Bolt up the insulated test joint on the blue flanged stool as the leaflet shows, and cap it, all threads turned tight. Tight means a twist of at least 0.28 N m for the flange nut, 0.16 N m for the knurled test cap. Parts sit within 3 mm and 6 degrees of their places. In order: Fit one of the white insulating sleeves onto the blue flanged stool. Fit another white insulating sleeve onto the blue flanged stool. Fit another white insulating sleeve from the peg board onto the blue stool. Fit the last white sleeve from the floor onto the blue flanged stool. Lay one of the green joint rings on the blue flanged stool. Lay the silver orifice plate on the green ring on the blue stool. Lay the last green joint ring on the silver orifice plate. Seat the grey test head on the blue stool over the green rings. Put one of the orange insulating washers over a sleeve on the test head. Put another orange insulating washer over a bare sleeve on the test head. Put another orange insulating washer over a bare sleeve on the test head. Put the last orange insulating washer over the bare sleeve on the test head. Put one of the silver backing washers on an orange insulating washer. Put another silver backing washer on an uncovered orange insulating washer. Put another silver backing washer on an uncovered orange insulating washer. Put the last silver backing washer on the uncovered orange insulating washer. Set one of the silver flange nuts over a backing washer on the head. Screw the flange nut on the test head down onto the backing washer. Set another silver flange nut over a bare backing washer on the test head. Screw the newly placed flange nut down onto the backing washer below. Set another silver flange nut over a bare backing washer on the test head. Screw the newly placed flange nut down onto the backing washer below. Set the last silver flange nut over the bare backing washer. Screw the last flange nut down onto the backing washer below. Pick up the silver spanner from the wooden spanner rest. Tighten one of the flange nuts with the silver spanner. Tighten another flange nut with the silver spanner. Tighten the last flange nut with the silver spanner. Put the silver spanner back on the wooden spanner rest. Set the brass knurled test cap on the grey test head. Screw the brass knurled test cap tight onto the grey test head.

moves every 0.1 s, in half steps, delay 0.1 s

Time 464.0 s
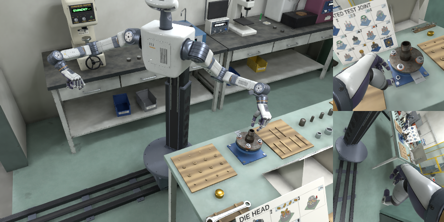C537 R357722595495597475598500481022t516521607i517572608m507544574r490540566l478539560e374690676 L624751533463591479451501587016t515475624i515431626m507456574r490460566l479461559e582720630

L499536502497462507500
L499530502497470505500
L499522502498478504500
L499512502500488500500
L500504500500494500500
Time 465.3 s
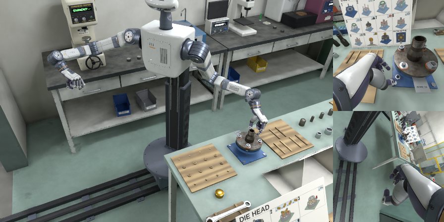C537 R356722595495597475598500481022t516521607i517572608m507544574r490540566l478539560e374690676 L624759533467588467429500571016t515475624i515431626m507456574r490460566l479461559e572725630

L483546485e513484515
L479552483500498500500e506492505
L479548483
L485538486
L493520492
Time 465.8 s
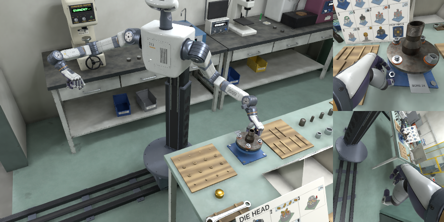C537 R357722595495597475598500480022t516521607i517572608m507544574r490540566l478539560e374690676 L620770529467588467429500570016t515475624i515431626m507456574r490460566l479461559e573724631

hold
L500504500
Lt499495500i500506500
hold
Li500507500
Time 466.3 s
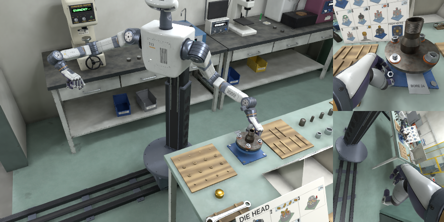C537 R356722595495597475598500480022t516521607i517572608m507544574r490540566l478539560e374690676 L620771528467588466429500570013t515473625i515433626m507456574r490460566l479461559e573724630

Lt500495500i501507500
Li501507500
Lt499499499i500505499
Lt500493498i501509497m500500499r500500499
Lt500486496i502514495m500500497r500500497l501499498
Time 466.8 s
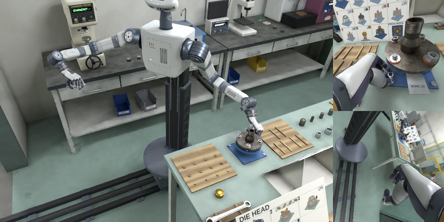C537 R356722595495597475598500481022t516521607i517572608m507544574r490540566l478539560e374690676 L620771528467588466429500570007t516471625i515440626m507456574r490460566l479461559e573724630

Lt501481494i503517493
Lm500500497r500500497l501500497
Li503517494m500500497r500500497l500500498
Lm500500497l500500498
Lm500500497r500500497l500500498
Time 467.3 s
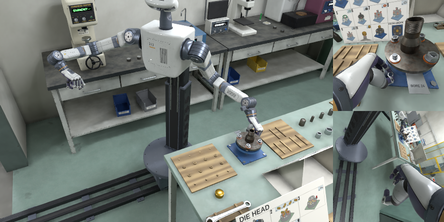C537 R356722595495597475598500481022t516521607i517572608m507544574r490540566l478539560e374690675 L619771529467588467429500570006t516469624i516441626m507456569r490460561l479461556e573724630

hold
Lm500500497r500499497l501499498
L499502502
L505488507m500500497r500499498l500499498
L512470512
L520442518500502500500t501484495i502515494m500499497r499499498l500499498
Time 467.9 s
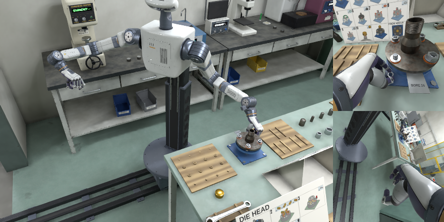C537 R357722595495597475598500481022t516521607i517572608m507544574r490540566l478539560e374690676 L620769530467588467429500570006t516469624i516441626m507456565r490459557l479459552e574723632

L523424522500506500500t500489497i501510497l500499499
L518412518500514500500t500491498i501508498r500499499
L512406508500524500500r500499500
L503404499500534500500t501491498m500500501
L498410490500538500500i502510497
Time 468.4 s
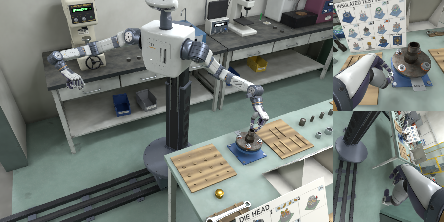C537 R356722595495597475598500481022t516521607i517572608m507544574r490540566l478539560e374690676 L624750533464588471437500578007t515469624i515440626m507455563r490458556l478458551e582715636

L482436473500540500500t501490497
L468468456499538502500t501489497i502512496
L464508454499534502500t501490498i501510497m500500499
L472530462500528500500t501491498i501509497
L484528479500518500500m499500500
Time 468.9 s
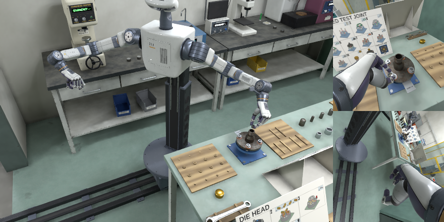C537 R356722595495597475598500481022t516521607i517572608m507544574r490540566l478539560e374690676 L617742525456588484466500594007t515470625i516440626m507455563r490457556l478458551e596709629

L493512492m500500501
L499502502
hold
hold
hold
hold
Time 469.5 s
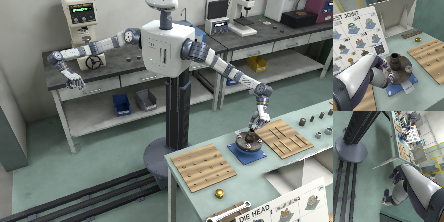C537 R356722595495597475598500481022t516521607i517572608m507544574r490540566l478539560e374690675 L616744524455588486469500595007t516470625i516440626m507455564r490457556l478458551e596709628

L502506501
L502510501
L500514500
L500514500
L500516500
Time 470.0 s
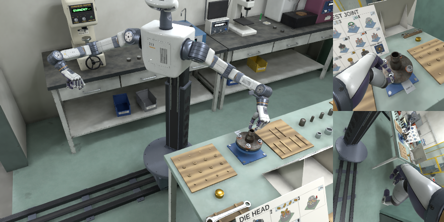C537 R357722595495597475598500481022t516521607i517572608m507544574r490540566l478539560e374690676 L616746524455588486469500595007t516470625i516440626m507455564r490457556l478458551e596710628

L500516500
L500512500
hold
Lt500488497i501510497
Lt501487496i502512496
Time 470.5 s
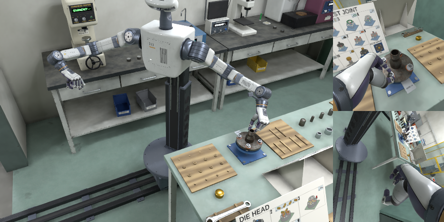C537 R356722595495597475598500481022t516521607i517572608m507544574r490540566l478539560e374690676 L616748524455588486469500595007t516469625i516440626m507455564r490457556l478458551e595711627

Lt500485495i502513495m500500499
L500502500503500493500t501483494i503516494
L498500499507502481500t501481494i503517494
L496500498508504469500
L495500497510506465500t501482494e501496503
L495500497510506465500e492512494
L495502497511506468500e489518490
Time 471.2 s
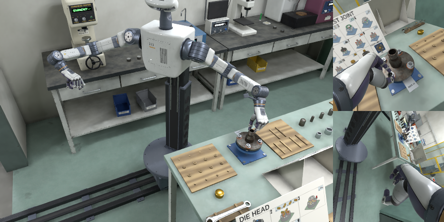C537 R356722595495597475598500480022t516521607i517572608m507544574r490540566l478539560e374690676 L616748524473596492472500596006t517469624i516440626m507455563r490457556l478458551e595710628

L495502497510506465500
L495502497510506465500
L496502498507506472500t500491497i501509497
L498502499505502485500t500501500i500501500
Lt500502500i500498500
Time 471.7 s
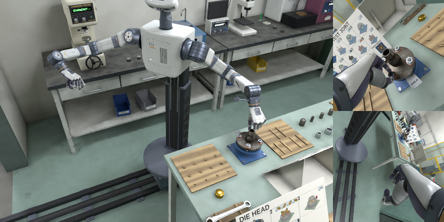C537 R356722595495597475598500481022t516521607i517572608m507544574r490540566l478539560e374690676 L616748524499600499477500597007t517469624i516440626m507455563r490457556l478458551e595711628

Lt500504500i500496500
L500502500t499506500i499492499m500500502r500501502l500501501
Lm500503504r500501504l500502504
Lt499501500m500500505l500501503
Li500499500m499500506r500501506l501501505
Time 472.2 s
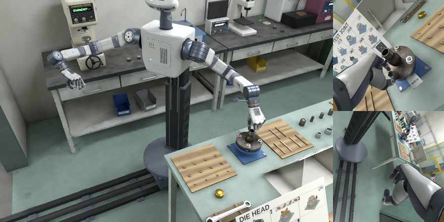C537 R357722595495597475598500481022t516521607i517572608m507544574r490540566l478539560e374690675 L616748524500600500476500597017t516476624i515432625m507457566r490459559l478460554e595711627

Lt499498500m499500506r500501505
Li500501500m500501505r500501505l501501504
Lr500500502l500500502
Lm500500502r500500501
Ll500500501
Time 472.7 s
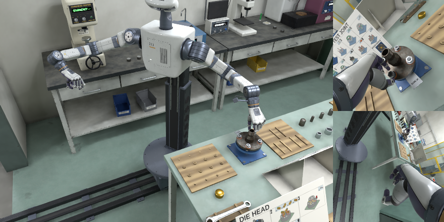C537 R356722595495597475598500481022t516521607i517572608m507544574r490540566l478539560e374690676 L616748524500600500476500597015t515474624i515432625m506457573r490460566l479461559e595711627

hold
L498504508
L494506517
L485506517
L478502509
L477502511
L481500517i501505500
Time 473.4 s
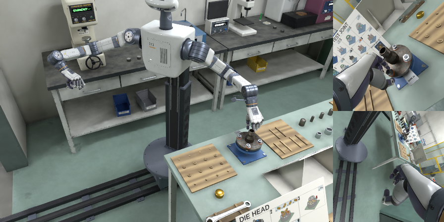C537 R357722595495597475598500480022t516521607i517572608m507544574r490540566l478539560e374690676 L613749527500600500476500597017t515474624i515428626m506457574r490460566l479461560e592711631

L491500524i501506500
L500500529i501507499
L514500527500500500500i500509499
L525502523i499507498
L533502514
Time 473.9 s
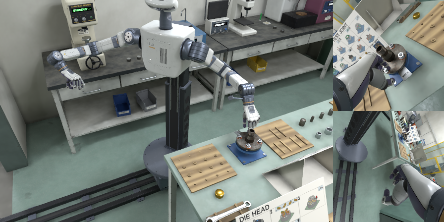C537 R356722595495597475598500480022t516521607i517572608m507544574r490540566l478539560e374690676 L611749531500600500477500597014t515474624i517433626m506457574r490460566l479461560e590710635

L535502501i498498500
L530502488i499495501
L521502479i499495501
L508500475i499494501
L497500474i499493502
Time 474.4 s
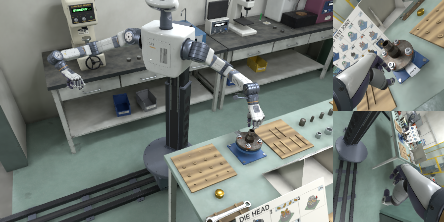C537 R357722595495597475598500481022t516521607i517572608m507544574r490540566l478539560e374690676 L618749531500600500476500597012t515474624i515437624m506457574r490460566l479461560e593709633

L487500476i499495501
L480500482
L474500490i500499500
L471500501
L475500510i500501500
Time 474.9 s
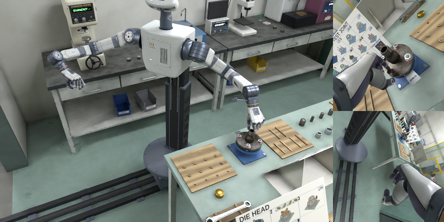C537 R357722595495597475598500480022t516521607i517572608m507544574r490540566l478539560e374690676 L615749526500600500477500597016t515474624i514430626m506457574r490460566l479461560e593711630

L482500518i500503500
L492500525i501506499
L502500528i501506499
L514500527i501508498
L525500523
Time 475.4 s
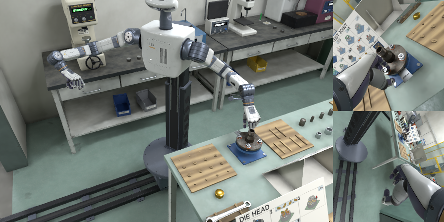C537 R356722595495597475598500480022t516521607i517572608m507544574r490540566l478539560e374690676 L611749530500600500477500597016t515474624i516429626m506457574r490460566l479461560e590710635

L535502515i499506499
L537502502i498500500
L532502489i498497501
L523502480i498494501
L510500474i498493502
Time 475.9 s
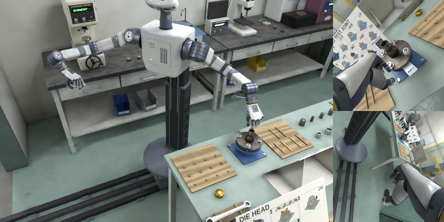C537 R357722595495597475598500481022t516521607i517572608m507544574r490540566l478539560e374690675 L617749532500600500477500597012t515474624i515437624m506457574r490460566l479461560e593708634

L499500475
L486500478i499496501
L479500479
L485498480
L493500481i500501499
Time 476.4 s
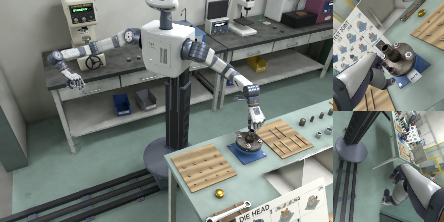C537 R357722595495597475598500481022t516521607i517572608m507544574r490540566l478539560e374690676 L616749526500600500476500597015t515474624i514430626m506457574r490460566l479461560e594710629

L501500489
Li501501500
hold
hold
hold
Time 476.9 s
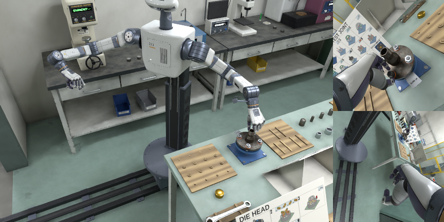C537 R357722595495597475598500481022t516521607i517572608m507544574r490540566l478539560e374690675 L616749524500600500477500597015t515474624i515432626m506457574r490460566l479461560e595711628

L499500506
L498498514
L489498514
L480500510
L477502511
L481500517i500504499
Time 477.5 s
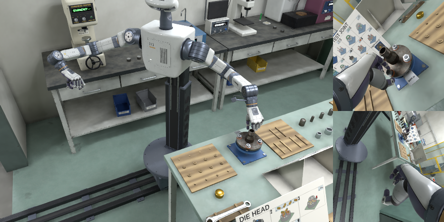C537 R357722595495597475598500480022t516521607i517572608m507544574r490540566l478539560e374690676 L613749527500600500476500597016t515474624i515429626m506457574r490460566l479461560e593711631

L491500524i500506499
L500500529i500507498
L513500528i500508498
L525500523i499508498
L535502515
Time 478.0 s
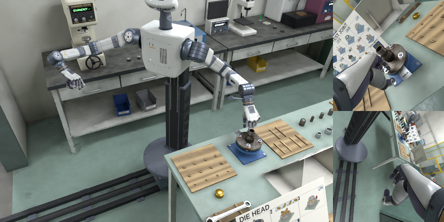C537 R356722595495597475598500480022t516521607i517572608m507544574r490540566l478539560e374690676 L611749532500600500477500597013t515474624i516435624m506457574r490460566l479461560e590708636

L535502501
L530502488i499496501
L519500478i499496501
L508500475i499494502
L499500475i499495501
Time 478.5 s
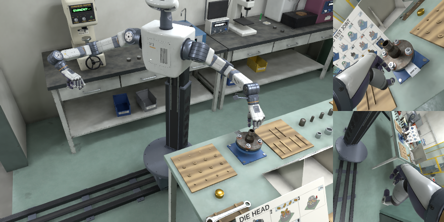C537 R357722595495597475598500481022t516521607i517572608m507544574r490540566l478539560e374690676 L618749530500600500477500597013t515474624i515435625m506457574r490460566l479461560e594708633

L488500479
L479500483
L473500491
L471500500
L475500510
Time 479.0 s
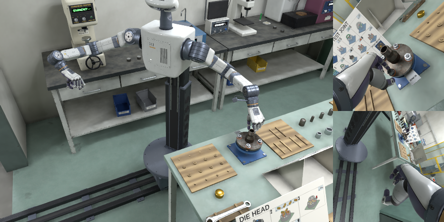C537 R357722595495597475598500481022t516521607i517572608m507544574r490540566l478539560e374690676 L614749526500600500477500597016t515474624i514429626m506457574r490460566l479461560e594710630

L481502517i501504500
L492500525i501505500
L502502528
L513502528i501508499
L524502525i500509498
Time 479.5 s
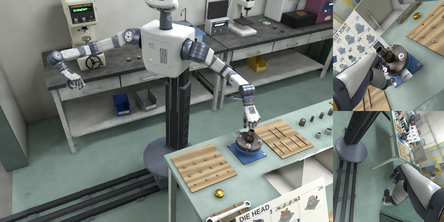C537 R356722595495597475598500480022t516521607i517572608m507544574r490540566l478539560e374690676 L611749530500600499477500597017t515474624i516427627m506457574r490460566l479461560e591709635

L534502516i499509498
L541502506i498505499
L534502490i498498500
L523502480i498496501
L510500474i499496501
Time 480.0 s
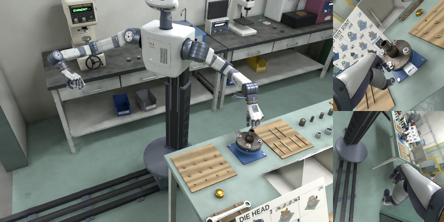C537 R357722595495597475598500481022t516521607i517572608m507544574r490540566l478539560e374690675 L618749532500600500477500597011t515474624i515438624m506457574r490460566l479461560e593707634

L499500475i499494501
L486500478i500495501
L479500483i500496500
L474500490i500498500
L470500499
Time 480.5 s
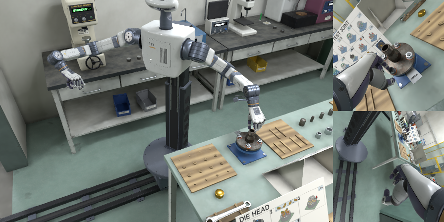C537 R357722595495597475598500481022t516521607i517572608m507544574r490540566l478539560e374690675 L616750527500600500476500597016t515474624i515429626m506457574r490460566l479461560e594709630

L473500509i500502500
L482500518i500503500
L492500525
L502500528i501507499
L513500528i501509499
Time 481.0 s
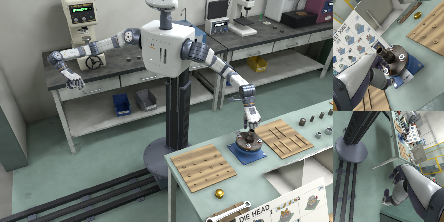C537 R356722595495597475598500480022t516521607i517572608m507544574r490540566l478539560e374690676 L611749529500600500477500597018t515474624i515426626m506457574r490460566l479461560e592710633

L524502525i500513498
L533502520i500516497
L540502515i499520496
L544502506i498522496e509500491
L545502499i497523495
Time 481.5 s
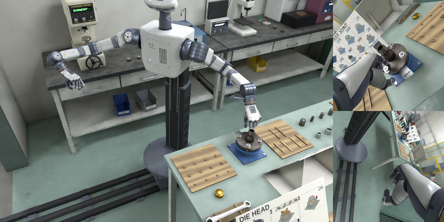C537 R356723595495597476598500480022t516521607i517572608m507544574r490540566l478539560e374690676 L612749530499600499479501598020t515474624i520421627m506457574r490460566l479461560e592707635

L538504494i496524494
L515504492i499527494
L488498483i501515496
L478496481i500505499
L480498477i499500500
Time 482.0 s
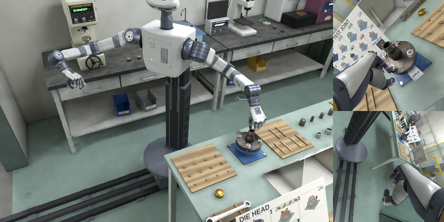C537 R357722595495597475598501481022t516521607i517572608m507544574r490540566l478539560e374690675 L619750529500600500476500597008t515474624i517445622m506457574r490460566l479461560e594709631

L483500474i498495501
L483500476i497491503
L481498480i496486504
Li495484504
Li497491501
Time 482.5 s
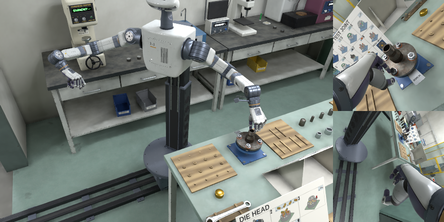C537 R357722595495597475598501480022t516521607i517572608m507544574r490540566l478539560e374690676 L616749525500600500476500597012t515474624i515437624m506457574r490460566l479461560e595710628

Li498495501
Li500499500
hold
hold
hold
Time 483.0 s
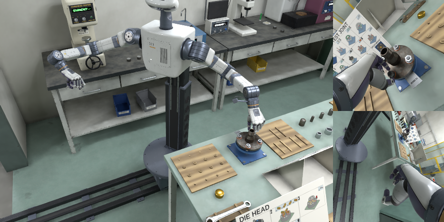C537 R357722595495597475598500480022t516521607i517572608m507544574r490540566l478539560e374690676 L616749524500600500477500597014t515474624i515432625m506457574r490460566l479461560e595710628

hold
hold
hold
hold
L498500508
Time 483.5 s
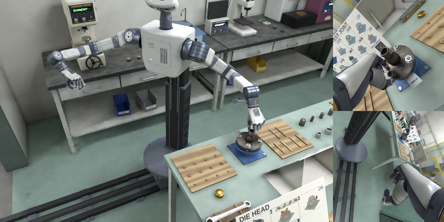C537 R357722595495597475598500481022t516521607i517572608m507544574r490540566l478539560e374690676 L616749524500600500477500597014t515474624i515432625m506457574r490460566l479461560e595710628

L495500515
L489500514
L483498507
L479500507
L480500510i501505500
